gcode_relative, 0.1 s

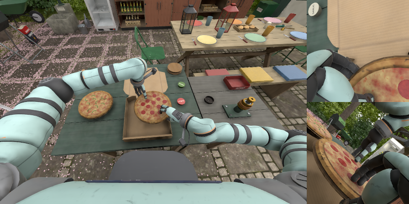R 344 -57 101, 35 34 -87, 62 61 49, 33, tips 13 13 105, 18 56 104, 3 61 105. L 460 55 99, -36 -35 -87, -62 -60 50, 29, tips 13 -19 104, 18 -62 106, 4 -60 105. Base. Camera 110 -5 568, 55 1 -83, 0 -100 0

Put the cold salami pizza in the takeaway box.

T1 G91 G1 X-0.4 Y0.8 Z0.2 A0.0 B0.0 C0.0 S17.8
T2 G91 G1 X-0.4 Y0.8 Z0.2 A0.0 B0.0 C0.0 S13.8
M100 (base) -0.3 0.4 0.0
